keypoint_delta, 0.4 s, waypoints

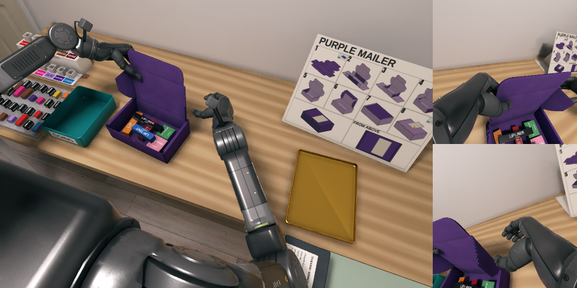R -34 611 558, -69 48 54, 62 0 79, 47, tips 15 16 124, 21 77 125, 4 78 125, -13 78 122, -28 80 109. L -228 578 656, 61 69 -39, -47 -8 -88, 0, tips 16 -40 124, 22 -52 126, 4 -53 125, -12 -52 122, -28 -50 110. Base. Camera 754, 1 83 56, 100 -2 0

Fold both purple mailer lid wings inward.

R500499498502500504497500497t500500500i500500500m500500500r500500500l500501500 L500502499500499500499499500t503472486i497518492m501507497r501504498l502502499 B500500500
